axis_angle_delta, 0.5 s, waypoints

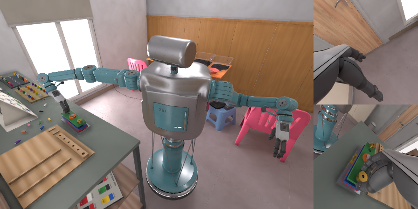R 235 -694 85, 0 1 -100, 43 91 1, 34, tips 15 22 125, 24 71 125, 6 71 125. L 145 540 49, 0 0 -100, -100 0 0, 96, tips 15 12 123, 21 -106 124, 4 -106 125. Base. Camera 837 151 676, -79 -27 -56, -31 95 -1

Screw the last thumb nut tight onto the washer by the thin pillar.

right rotation: -0.08 0.17 -0.98 3.6; gripper: 2.4; thumb: 0.1 0.6 0.0; index: 0.0 -0.5 0.0; middle: 0.0 -0.4 0.0
left position: 0.0 0.1 0.1; rotation: 0.96 -0.27 -0.09 0.1
base: 0.0 0.0 0.0
